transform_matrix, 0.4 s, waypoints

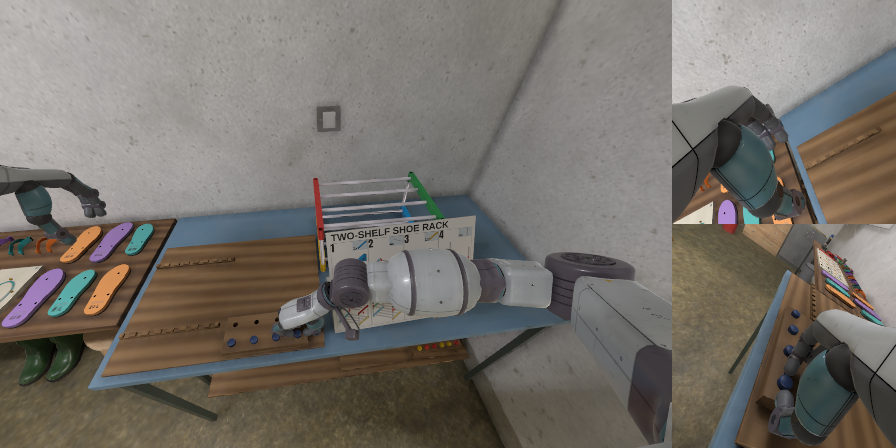R 440 62 33, 1 10 -99, 7 99 10, 11, tips 24 35 133, 26 80 135, 8 54 93. L 617 510 335, -3 -2 -100, -100 -1 3, 70, tips 21 -13 153, 30 -103 154, 6 -103 155. Base. Head -7 43. Camera 174 -10 689, 72 -9 -69, -12 -99 0
right matrix: -0.997 0.074 0.010 0.440 0.075 0.992 0.104 0.062 -0.002 0.105 -0.995 0.033; gripper: 0.011; thumb: 0.024 0.035 0.133; index: 0.026 0.080 0.135; middle: 0.008 0.054 0.093
left matrix: 0.011 -1.000 -0.026 0.617 -1.000 -0.011 -0.022 0.510 0.022 0.026 -0.999 0.335; gripper: 0.070; thumb: 0.021 -0.013 0.153; index: 0.030 -0.103 0.154; middle: 0.006 -0.103 0.155
base: 0.000 0.000 0.000
head: -0.121 0.759

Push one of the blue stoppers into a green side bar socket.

right matrix: -0.996 0.083 0.013 0.440 0.084 0.991 0.107 0.062 -0.004 0.107 -0.994 0.032; gripper: 0.006; thumb: 0.024 0.038 0.133; index: 0.027 0.079 0.135
left matrix: 0.010 -1.000 -0.027 0.618 -1.000 -0.010 -0.014 0.511 0.014 0.027 -1.000 0.335; thumb: 0.022 -0.013 0.153
